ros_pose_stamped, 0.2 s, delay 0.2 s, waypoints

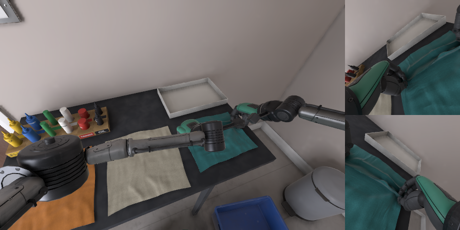R 490 -342 14, 3 6 -100, 97 24 4, 0, tips 17 42 123, 22 55 122, 4 46 116, -10 42 60, -22 40 55. L 442 -142 14, 5 -4 -100, -97 -25 -4, 0, tips 17 -42 123, 22 -56 124, 4 -45 115, -10 -40 66, -21 -39 60. Base. Head -9 41. Camera 129 -12 510, 67 -11 -74, -15 -99 2
right_pose: {position: {x: 0.4904, y: -0.3418, z: 0.0139}, orientation: {x: -0.618, y: -0.786, z: -0.031, w: 0.006}}
right_gripper: {position: 0.0000}
right_thumb: {thumb_x: 0.0169, thumb_y: 0.0418, thumb_z: 0.1230}
right_index: {index_x: 0.0223, index_y: 0.0551, index_z: 0.1223}
right_middle: {middle_x: 0.0041, middle_y: 0.0459, middle_z: 0.1156}
right_ring: {ring_x: -0.0102, ring_y: 0.0416, ring_z: 0.0604}
right_little: {little_x: -0.0217, little_y: 0.0399, little_z: 0.0546}
left_pose: {position: {x: 0.4422, y: -0.1421, z: 0.0135}, orientation: {x: -0.789, y: 0.614, z: -0.032, w: 0.001}}
left_gripper: {position: 0.0000}
left_thumb: {thumb_x: 0.0175, thumb_y: -0.0423, thumb_z: 0.1227}
left_index: {index_x: 0.0219, index_y: -0.0560, index_z: 0.1235}
left_middle: {middle_x: 0.0045, middle_y: -0.0446, middle_z: 0.1147}
left_ring: {ring_x: -0.0097, ring_y: -0.0401, ring_z: 0.0663}
left_little: {little_x: -0.0215, little_y: -0.0392, little_z: 0.0598}
base: {forward: 0.0000, left: 0.0000, turn_left: 0.000}
head: {pan: -0.149, tilt: 0.721}

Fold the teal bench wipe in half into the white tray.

right_pose: {position: {x: 0.4906, y: -0.3418, z: 0.0145}, orientation: {x: -0.618, y: -0.786, z: -0.031, w: 0.007}}
right_thumb: {thumb_x: 0.0181, thumb_y: 0.0550, thumb_z: 0.1176}
right_index: {index_x: 0.0206, index_y: 0.0452, index_z: 0.1177}
right_middle: {middle_x: 0.0052, middle_y: 0.0411, middle_z: 0.1121}
right_ring: {ring_x: -0.0103, ring_y: 0.0418, ring_z: 0.0603}
right_little: {little_x: -0.0213, little_y: 0.0399, little_z: 0.0545}
left_pose: {position: {x: 0.4423, y: -0.1422, z: 0.0161}, orientation: {x: -0.788, y: 0.615, z: -0.030, w: -0.002}}
left_thumb: {thumb_x: 0.0188, thumb_y: -0.0546, thumb_z: 0.1177}
left_index: {index_x: 0.0206, index_y: -0.0451, index_z: 0.1186}
left_middle: {middle_x: 0.0052, middle_y: -0.0411, middle_z: 0.1124}
left_ring: {ring_x: -0.0097, ring_y: -0.0401, ring_z: 0.0664}
left_little: {little_x: -0.0213, little_y: -0.0392, little_z: 0.0598}
head: {pan: -0.151, tilt: 0.720}
